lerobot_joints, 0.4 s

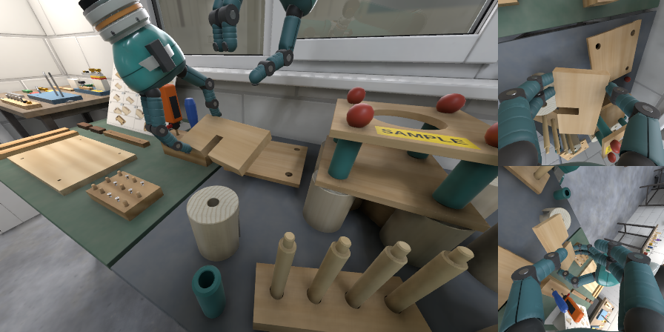R joints 84 40 -51 82 117 -88 -65, 444 5 298, -37 54 -76, -44 62 65, 40, tips 0 -29 145, 12 28 147, -12 28 147. L joints 93 62 -85 111 -97 52 32, 490 92 189, 26 -34 -90, 71 -56 42, 75, tips 0 46 146, 12 -46 147, -12 -46 147. Torso joints 473. Base. Head 0 34. Camera 196 0 303, 82 0 -57, 0 -100 0
{"right_j1.pos": 84.3, "right_j2.pos": 40.3, "right_j3.pos": -51.3, "right_j4.pos": 81.7, "right_j5.pos": 116.9, "right_j6.pos": -88.3, "right_j7.pos": -65.4, "right_grip.pos": 32, "right_thumb_x.pos": 0.0, "right_thumb_y.pos": -29.2, "right_thumb_z.pos": 145.4, "right_index_x.pos": 11.5, "right_index_y.pos": 27.7, "right_index_z.pos": 146.7, "right_middle_x.pos": -11.5, "right_middle_y.pos": 27.7, "right_middle_z.pos": 146.7, "left_j1.pos": 92.7, "left_j2.pos": 62.1, "left_j3.pos": -84.8, "left_j4.pos": 111.2, "left_j5.pos": -97.1, "left_j6.pos": 51.8, "left_j7.pos": 32.4, "left_grip.pos": 59, "left_thumb_x.pos": 0.0, "left_thumb_y.pos": 45.7, "left_thumb_z.pos": 145.6, "left_index_x.pos": 11.5, "left_index_y.pos": -45.8, "left_index_z.pos": 146.6, "left_middle_x.pos": -11.5, "left_middle_y.pos": -46.3, "left_middle_z.pos": 146.7, "t1.pos": 473.2, "forward.pos": 0.0, "left.pos": 0.0, "turn_left.pos": 0.0, "pan.pos": -0.1, "tilt.pos": 34.4}

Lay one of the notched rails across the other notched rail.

{"right_j1.pos": 84.4, "right_j2.pos": 40.3, "right_j3.pos": -51.3, "right_j4.pos": 81.7, "right_j5.pos": 116.9, "right_j6.pos": -88.3, "right_j7.pos": -65.4, "right_grip.pos": 32, "right_thumb_x.pos": 0.0, "right_thumb_y.pos": -29.5, "right_thumb_z.pos": 145.8, "right_index_x.pos": 11.5, "right_index_y.pos": 27.7, "right_index_z.pos": 146.8, "right_middle_x.pos": -11.5, "right_middle_y.pos": 27.7, "right_middle_z.pos": 146.8, "left_j1.pos": 85.2, "left_j2.pos": 74.0, "left_j3.pos": -79.8, "left_j4.pos": 126.4, "left_j5.pos": -113.6, "left_j6.pos": 34.6, "left_j7.pos": 32.4, "left_grip.pos": 48, "left_thumb_x.pos": 0.0, "left_thumb_y.pos": 28.2, "left_thumb_z.pos": 143.6, "left_index_x.pos": 11.5, "left_index_y.pos": -32.0, "left_index_z.pos": 145.7, "left_middle_x.pos": -11.5, "left_middle_y.pos": -31.9, "left_middle_z.pos": 145.6, "t1.pos": 473.2, "forward.pos": -0.1, "left.pos": 0.1, "turn_left.pos": 0.0, "pan.pos": -0.2, "tilt.pos": 34.3}
